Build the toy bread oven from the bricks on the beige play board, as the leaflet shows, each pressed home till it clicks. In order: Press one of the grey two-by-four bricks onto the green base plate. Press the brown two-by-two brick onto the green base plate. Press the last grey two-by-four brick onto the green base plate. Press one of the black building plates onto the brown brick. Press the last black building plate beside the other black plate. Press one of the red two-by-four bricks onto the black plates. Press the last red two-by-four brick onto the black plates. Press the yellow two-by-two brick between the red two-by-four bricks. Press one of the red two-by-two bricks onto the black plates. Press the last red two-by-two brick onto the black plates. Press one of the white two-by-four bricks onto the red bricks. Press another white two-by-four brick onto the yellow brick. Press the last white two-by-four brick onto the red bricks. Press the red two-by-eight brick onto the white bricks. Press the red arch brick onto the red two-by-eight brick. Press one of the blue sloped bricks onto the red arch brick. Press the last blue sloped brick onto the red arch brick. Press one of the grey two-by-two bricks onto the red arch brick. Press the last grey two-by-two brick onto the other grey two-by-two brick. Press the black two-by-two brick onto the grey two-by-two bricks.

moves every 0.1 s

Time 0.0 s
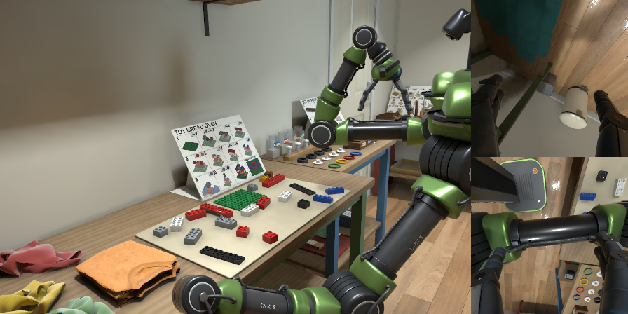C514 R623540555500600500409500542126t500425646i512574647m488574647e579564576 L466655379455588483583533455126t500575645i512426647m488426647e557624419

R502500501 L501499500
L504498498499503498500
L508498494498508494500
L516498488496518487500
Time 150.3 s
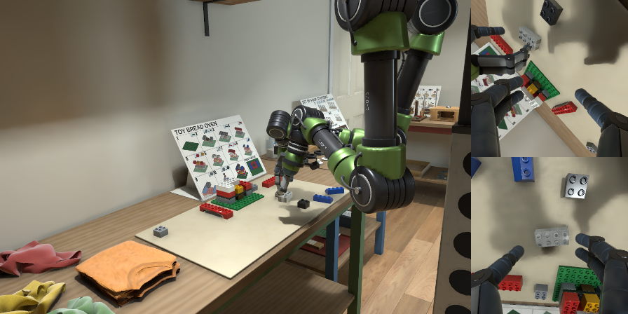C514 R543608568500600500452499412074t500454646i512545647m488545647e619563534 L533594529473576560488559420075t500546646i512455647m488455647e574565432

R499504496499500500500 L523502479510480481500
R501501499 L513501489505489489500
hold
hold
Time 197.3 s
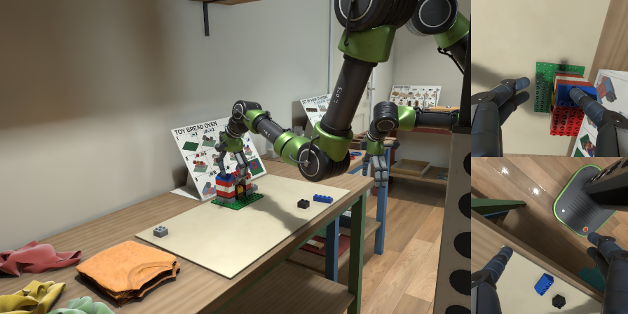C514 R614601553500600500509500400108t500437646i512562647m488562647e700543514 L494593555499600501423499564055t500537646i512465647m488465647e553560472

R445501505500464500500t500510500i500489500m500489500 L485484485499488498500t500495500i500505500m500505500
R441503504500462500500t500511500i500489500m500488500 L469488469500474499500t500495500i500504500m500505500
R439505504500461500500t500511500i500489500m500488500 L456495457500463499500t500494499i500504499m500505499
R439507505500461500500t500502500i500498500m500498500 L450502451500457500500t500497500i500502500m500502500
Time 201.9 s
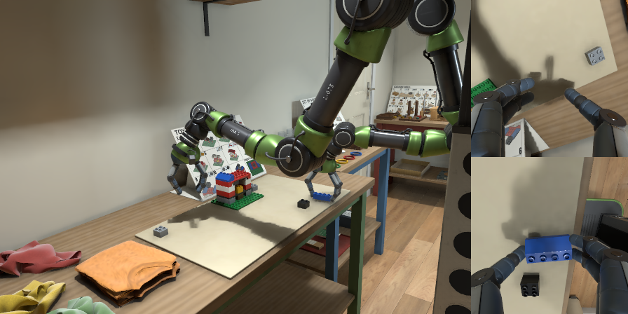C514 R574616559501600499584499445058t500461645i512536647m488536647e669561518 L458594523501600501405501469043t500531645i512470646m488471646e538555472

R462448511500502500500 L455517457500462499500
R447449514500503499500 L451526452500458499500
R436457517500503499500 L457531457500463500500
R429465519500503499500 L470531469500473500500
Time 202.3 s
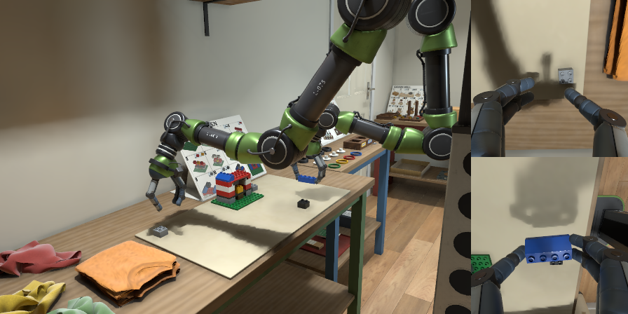C514 R562602563501600499583499444058t500461645i512536647m488536647e652565525 L444600511502600502424503435043t500531645i512470646m488471646e526549473

R426472520500503499500 L484524481500484500500
R425477521500504500500 L494514491
R424481522500504500500
R422486522500504500500
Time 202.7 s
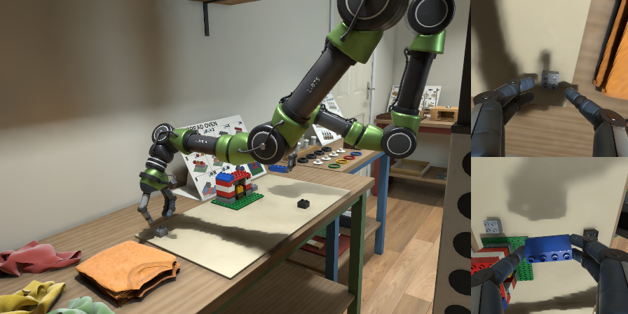C514 R534593572502600498580497440058t500461645i512536647m488536647e624564535 L438608505502600502437503422043t500531645i512470646m488471646e522547473

R422492522500504500500
R422498522500504501500
R434505519500503501500
R454512513500502501500
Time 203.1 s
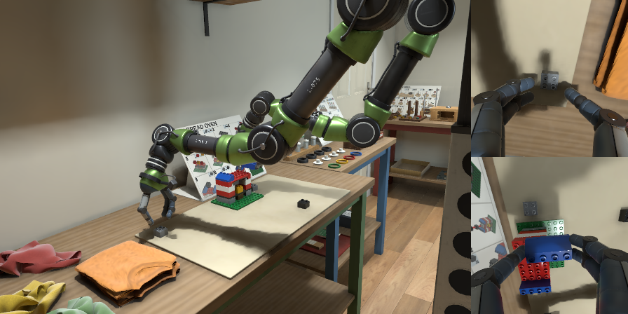C514 R509592580503600498577496436058t500461645i512536647m488536647e600555543 L438609505502600502437503422043t500531645i512470646m488471646e522547473

R476513507
R491510503
hold
hold
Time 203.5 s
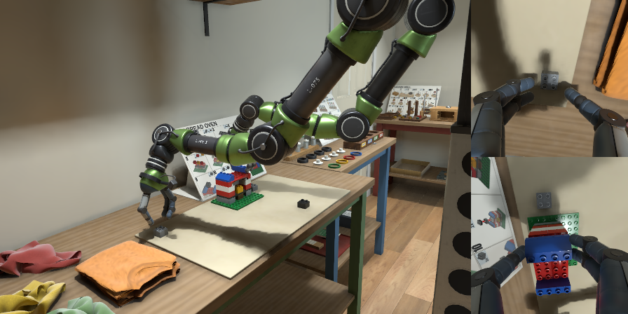C514 R502595582503600498577496436058t500461645i512536647m488536647e595552544 L438608505502600502437503422043t500531645i512470646m488471646e522547473

hold
hold
hold
hold
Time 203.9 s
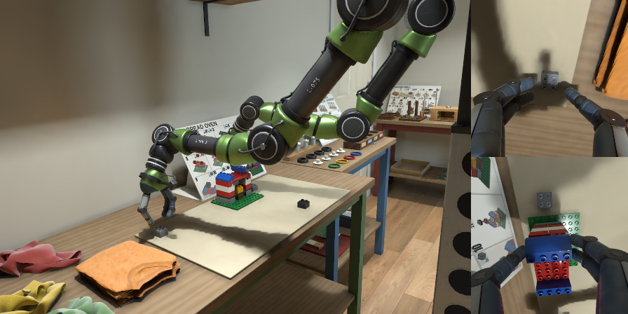C514 R502595582502600498577497436058t500461645i512536647m488536647e595552544 L438608505502600502437503422043t500531645i512470646m488471646e522547473

R502499500 L502498500
R502498500 L502498501
L502498501
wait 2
R502500499501500501500
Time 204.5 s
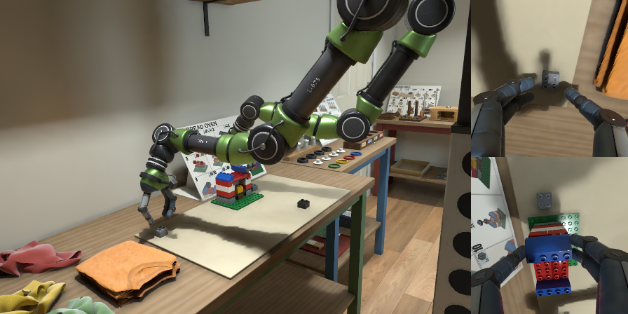C514 R502595582502600498577497436058t500461645i512536647m488536647e596552544 L438608506502600502437503422043t500531645i512470646m488471646e522547473

R502500499502501502500
R502501498
hold
hold
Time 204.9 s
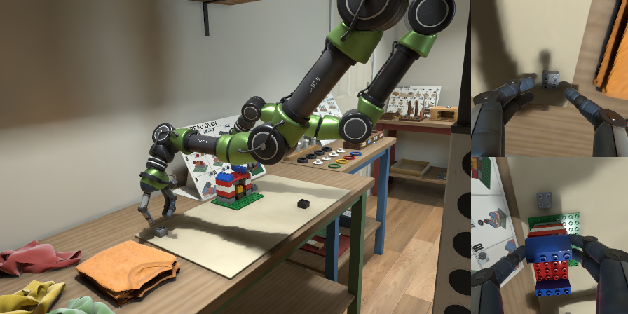C514 R502595582501600500576499435058t500461645i512536647m488536647e597553543 L438608506502600502437503422043t500531645i512470646m488471646e522547473

R501501500
R502502500
R502502500
R502502500
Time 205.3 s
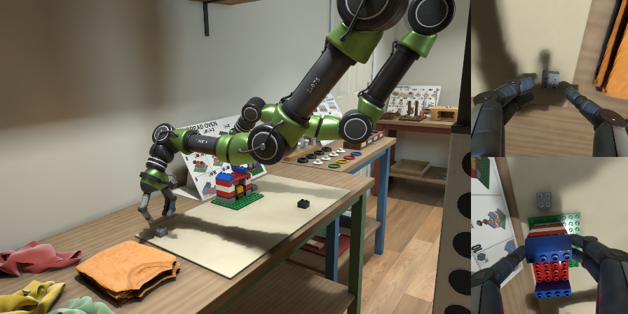C514 R502596582501600500576499435058t500461645i512536647m488536647e597553543 L438608506502600502437503422043t500531645i512470646m488471646e522547473

R501502500
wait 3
R501503500t500525495i500481496m500481496
R501504500t500526494i500480496m500480496
R502507500t500526494
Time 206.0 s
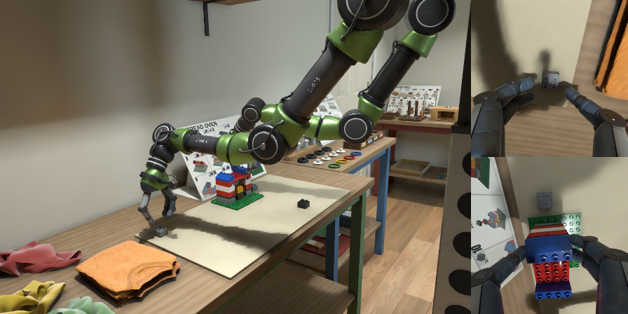C514 R502597582501600500576499435057t500461645i512536646m488536647e597553543 L438608506502600502437503422043t500531645i512470646m488471646e522547473

R502510500i500479496m500479496
R502513500
R502515500
R502517500
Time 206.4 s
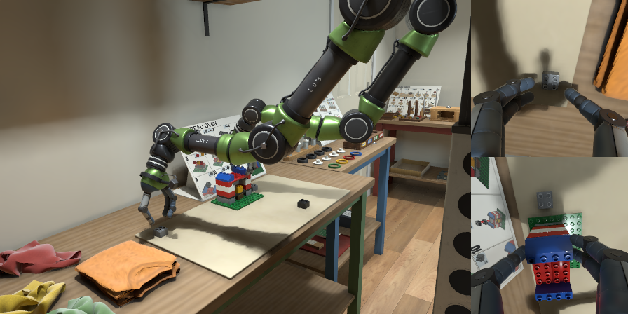C514 R502597582500600500576500435057t500462645i512536646m488536646e597553543 L438608505501600502437503422043t500531645i512470646m488471646e522547473

R502517500
hold
hold
hold
R503506499t500513498i500489499m500489499
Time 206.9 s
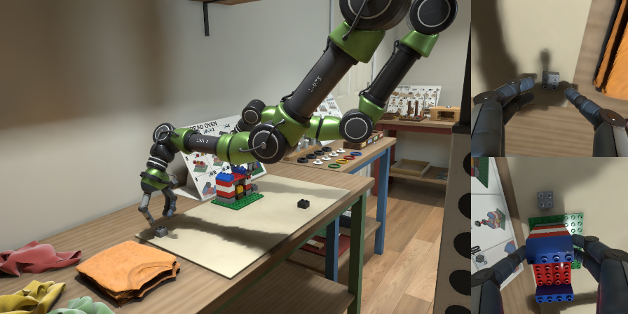C514 R502598582500600500576500435057t500463644i512537646m488537646e597553544 L438608505501600502437503422043t500531645i512470646m488471646e522547473

R503498499t500499500i500499500m500499500
R503497499t500499500i500501500m500501500
R502496499t500498500i500503500m500503500
R503492499t500497500i500504500m500504500
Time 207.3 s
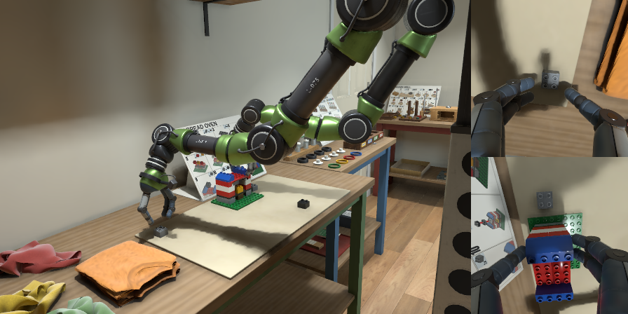C514 R502598582501600500576499435063t500460644i512539646m488539646e597553543 L438608506502600502437503422043t500531645i512470646m488471646e522547473

R503487499t500493500i500508500m500508500
R504483499t500492501
R506482498t500494501
R515486493t500498501i500502500m500502500
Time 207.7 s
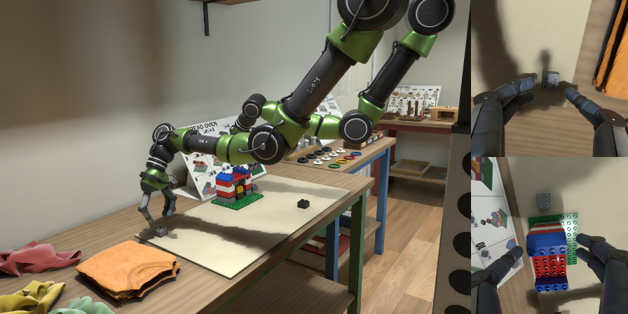C514 R503592581501600500576499435077t500452645i512546646m488546647e597553543 L438608506502600502437503422043t500531645i512470646m488471646e522547473

R525492489
R530498487
R528502488501500500500
R519507492
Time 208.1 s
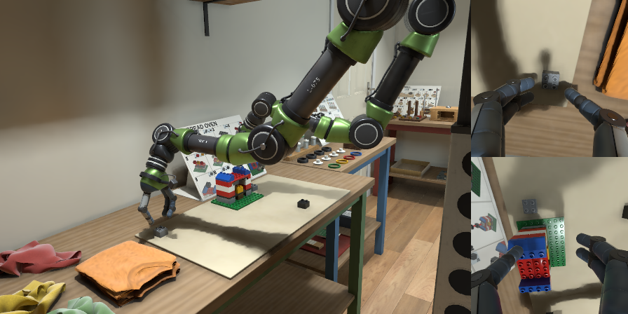C514 R511592577500600500576500435077t500452645i512547646m488547647e604557540 L438608506502600502437503422043t500531645i512470646m488471646e522547473

R510510496
R504512499
R501511500
R501511499
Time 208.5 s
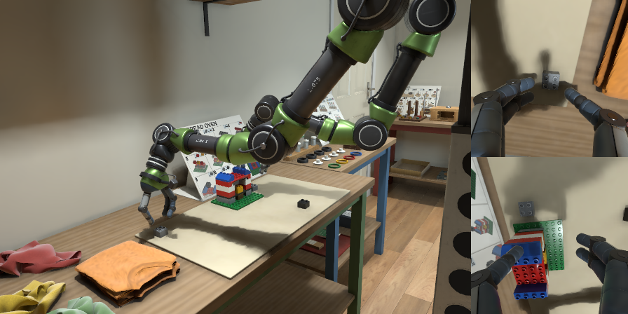C514 R513594577500600502576501435077t500453645i512547646m488547647e607558539 L438608506502600502437503422043t500531645i512470646m488471646e522547473

R501512499
R501511498
R501510498498499498500
hold
